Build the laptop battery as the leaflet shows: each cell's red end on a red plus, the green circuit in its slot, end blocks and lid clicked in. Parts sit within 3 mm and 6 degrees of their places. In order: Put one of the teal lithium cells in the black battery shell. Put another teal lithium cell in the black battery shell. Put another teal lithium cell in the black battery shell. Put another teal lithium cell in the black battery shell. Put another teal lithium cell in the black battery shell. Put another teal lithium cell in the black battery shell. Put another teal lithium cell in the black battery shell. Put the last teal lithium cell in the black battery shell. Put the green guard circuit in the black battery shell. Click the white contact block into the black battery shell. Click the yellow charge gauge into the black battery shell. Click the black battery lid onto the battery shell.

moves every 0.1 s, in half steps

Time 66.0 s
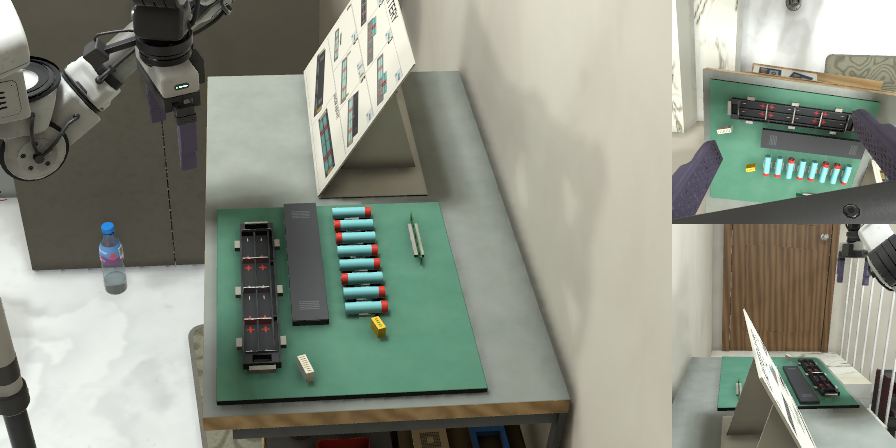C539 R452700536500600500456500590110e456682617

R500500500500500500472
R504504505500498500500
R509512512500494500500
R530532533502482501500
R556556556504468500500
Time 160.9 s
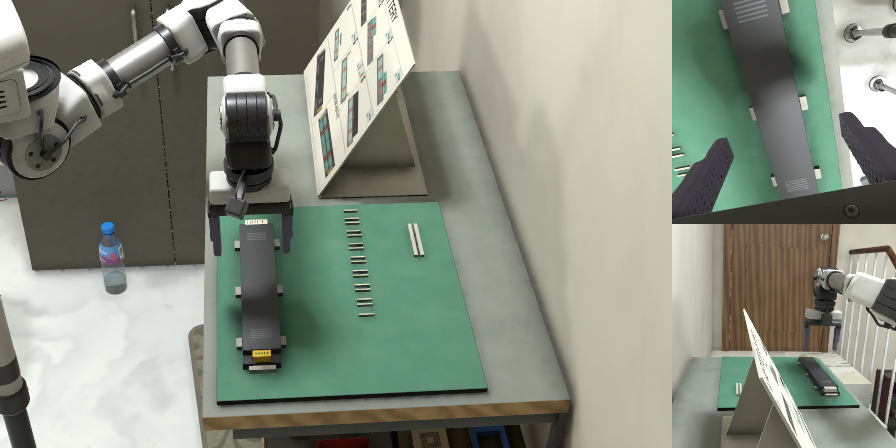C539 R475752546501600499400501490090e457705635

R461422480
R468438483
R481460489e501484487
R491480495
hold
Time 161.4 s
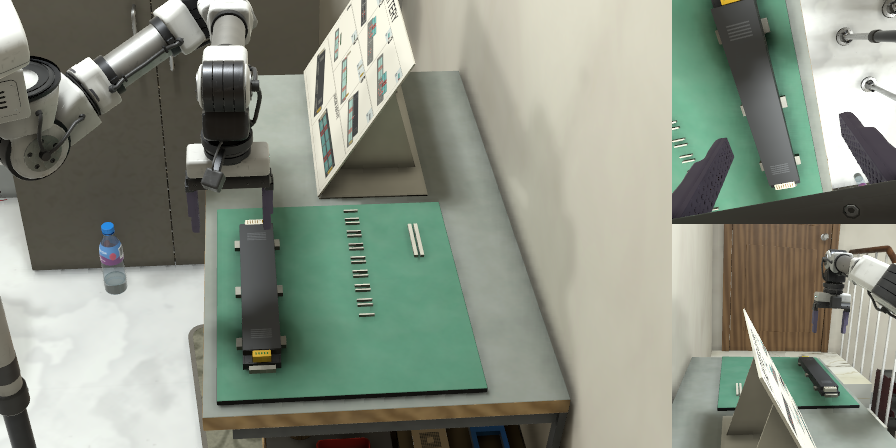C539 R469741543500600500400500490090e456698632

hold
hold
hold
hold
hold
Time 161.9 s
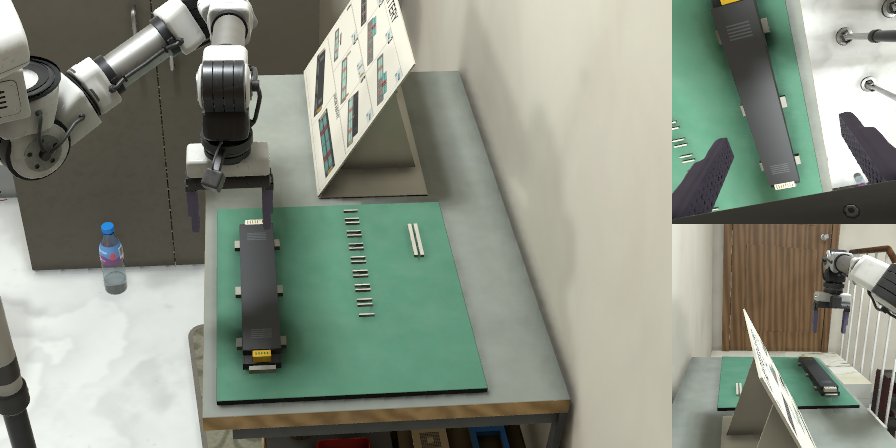C539 R469741543500600500400500490090e456698632

hold
hold
hold
hold
hold
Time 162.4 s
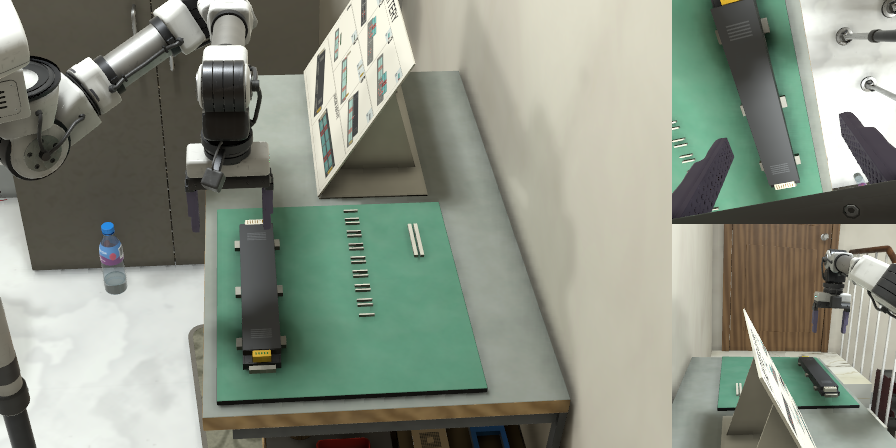C539 R469741543500600500400500490090e456698632

done
